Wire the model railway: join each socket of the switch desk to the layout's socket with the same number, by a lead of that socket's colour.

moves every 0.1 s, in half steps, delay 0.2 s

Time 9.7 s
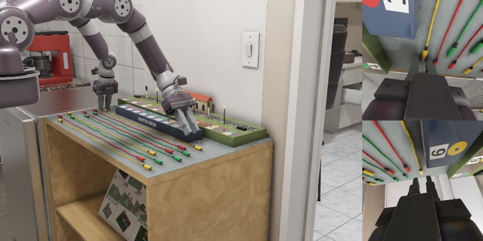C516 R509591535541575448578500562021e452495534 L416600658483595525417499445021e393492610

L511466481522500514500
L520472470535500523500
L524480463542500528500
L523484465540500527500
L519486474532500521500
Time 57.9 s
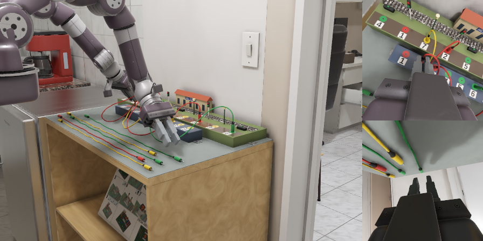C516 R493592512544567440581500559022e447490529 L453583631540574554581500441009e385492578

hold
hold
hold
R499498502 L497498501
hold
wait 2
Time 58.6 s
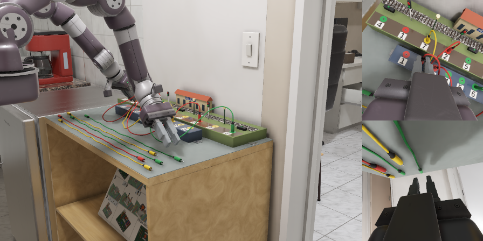C516 R494593512544567440581500559022e447490529 L453583632540574554581500441009e385492578

L497502498
L495508497
L497510498
L497510498
L498508499
L498508499
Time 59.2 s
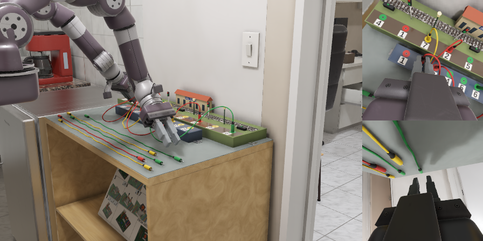C516 R494592512544567440581500559022e447490529 L453585632540574554581500441009e385494578

L498506499
L496506499
hold
R498498499 L498502499
hold
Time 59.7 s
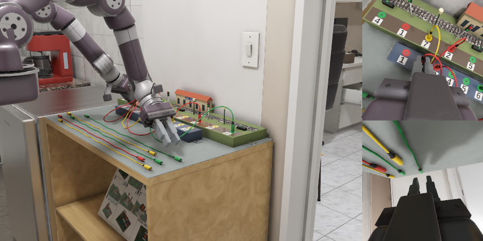C516 R493592512544567440581500559022e447490529 L452587632540574554581500441009e384496578

hold
L498506499
L497514498499500502500
R498498499 L497520498
L495522497496500502500
L495522497
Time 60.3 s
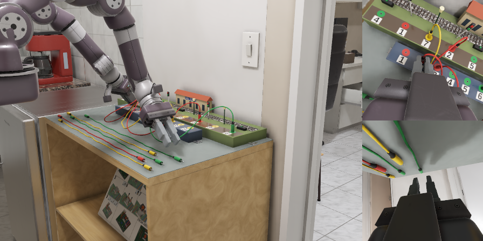C516 R493592512544567440581500559022e447490529 L452589632539574554581500441009e385498578

L494520498
hold
hold
hold
L495514497
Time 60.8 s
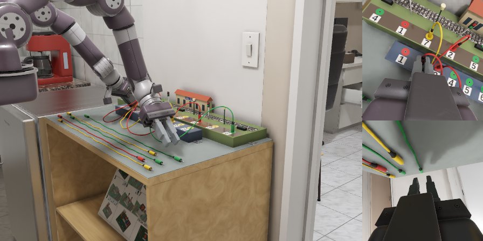C516 R493592512544567440581500559022e447491529 L452590632540574555581500441009e385499578

L497508498499500502500
L497502498
L498498499499500502512
hold
hold
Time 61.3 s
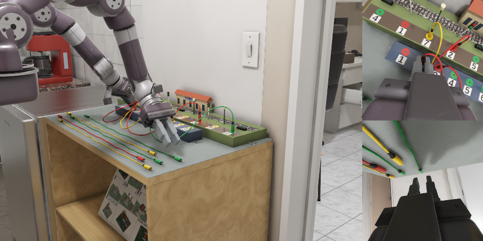C516 R494592512544567440581500559022e447490529 L452590632540574555581500441009e385499578

hold
L497494498
L491478492
L482460483501502503500
L467438473505510511500
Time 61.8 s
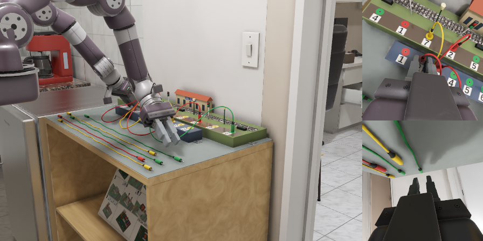C516 R493592512544567440581500559022e447490529 L452589631539574554581500441021e384497578

L456424466512518522500
L449432468518528538500
L448448477522534550500
L451462484522538558500
L451472487521540559500
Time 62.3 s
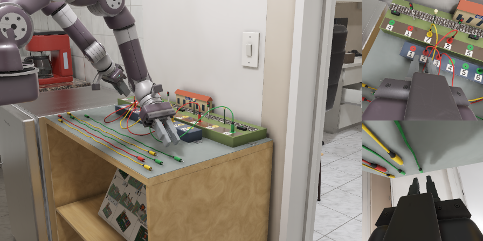C516 R493592512544567440581500559022e447490529 L442574625533576556569521430021e380478573

L449478490519538561500
L449484490517538562500
L451492491511538563500
L453498495508536563500
L455504496506536567500
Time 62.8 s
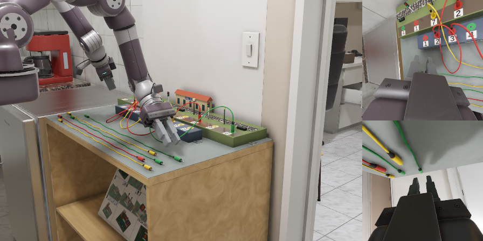C516 R493592512544567440581500559022e447490529 L430568622513578561519559421021e384467572

L458510498502534566500
L460516499497532565500
L461522501495532566500
L465528503489530567500
L468536505485528567500
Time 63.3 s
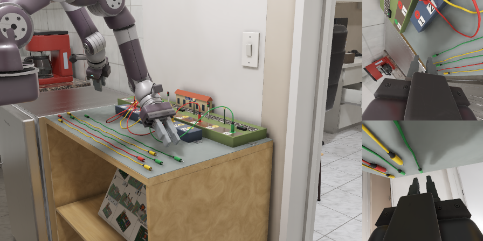C516 R493592512544567440581500559022e447490529 L419571621486577563460553426021e393469573

L471544507481526564500
L473550508481524557500
L476556511484518542500
L479558510489510527500
L483550508494504513500
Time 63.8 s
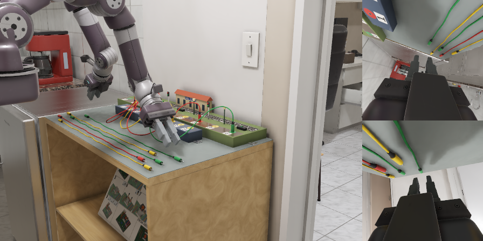C516 R494592512544567440580500559022e447490529 L412582623459570558424509436021e404484578

L489534505
L493516503
L496504499
hold
hold
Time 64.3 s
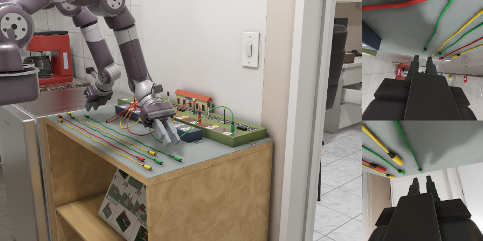C516 R493592512544567440581500559022e447490529 L409592625454568557422500438021e407491581

R504506493 L493506507502500501500
R510514485500502500500 L487516513
R513524477 L481524521502502501500e504524519
R516528477501502498500 L480528523e504524522
R512528479501502498500 L483528518
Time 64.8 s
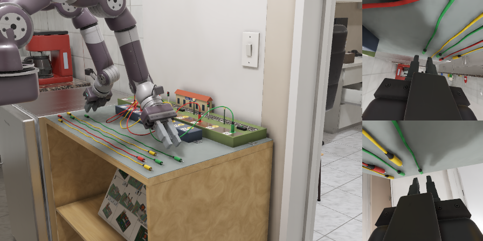C516 R495595510543567439581500559022e449493527 L407594627454568557422500438021e407493583

R506522487 L489522509
R502514494500500500500 L495514504
R498508499 L497508501
hold
L498504499500500500500
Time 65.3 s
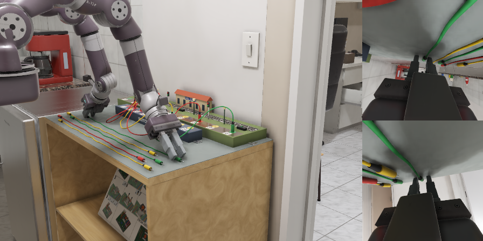C516 R497601506543567439582500557022e452498526 L405600631454567558421500438021e407498586

hold
L498504499500500500500
hold
hold
R498502499502500501478 L497504501497500501479
hold
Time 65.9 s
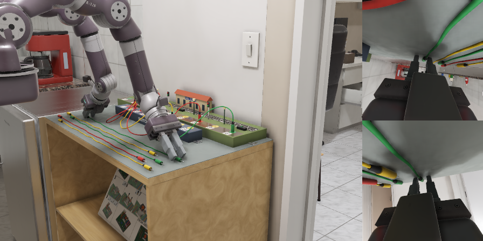C516 R497601506543566439582500558022e452498526 L405600631454567559421501438021e407498585

hold
hold
R499500502 L495500497500500500500
R498488506501500498500 L498486496
R494470513504502498500 L502466497501498496500
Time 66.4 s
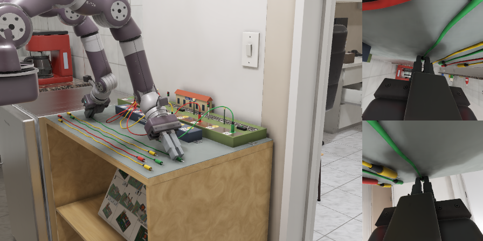C516 R497601506542567439582501558009e452498526 L405600631454567559421501438010e407498585

R486442524510506492500 L510436499506492484500
R477422535519510486500 L515414503509484472500
R471414551532514478500 L518410509512474460500
R468414565542518473500 L521418519515466452500
R467422582550518471500 L524428528515460448500
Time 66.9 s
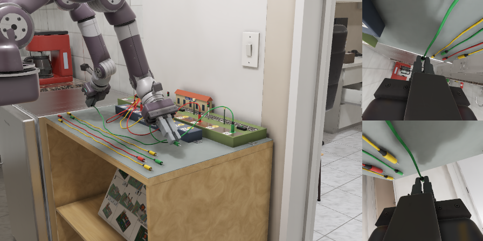C516 R494586514546570446584484551009e445482526 L408584631462572558430519431010e402481584

R468430594557518473500 L528438533514458447500
R467440603559516477500 L529446539514456447500
R466446609560514482500 L532452543513456448500
R465456618562514486500 L533460548511456447500
R464464623563516492500 L533466551511456447500
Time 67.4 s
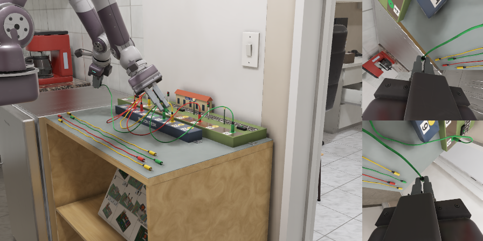C516 R486569539558578475582446520009e429465524 L416568641476580555478551417010e393467587

R465474625563516499500 L537474553511456447500
R466482627564518502500 L538478554510456449500
R466492627563520506500 L539486557508456448500
R467500622563522510500 L541494558509456446500
R469512616561526517500 L542504559509456443500
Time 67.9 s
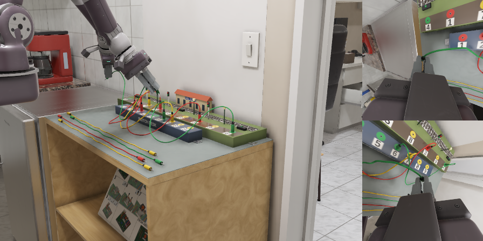C516 R477563572559580510579445474009e420465526 L426562655492583556538554425010e389467593

R470520610560528518500 L541514561507454440500
R471530601558528522500 L539524557505456438500
R473538590555528522500 L538534552503460437500
R477546574546526521500 L533544544503466445500
R482550555537520517500 L527554535501472455500
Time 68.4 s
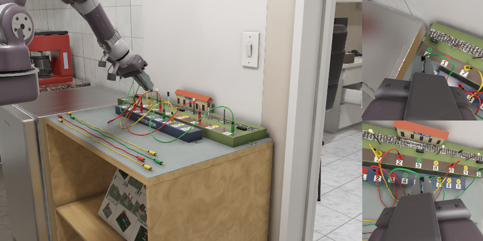C516 R470570600552577536573481434009e418479531 L437566671513579560586522453010e388478600

R487554537522512510500 L518560527501482469500
R492554523511506505500 L512560515501492484500
R494544513 L506548506
R497530505 L502534501
R498514499 L499516497
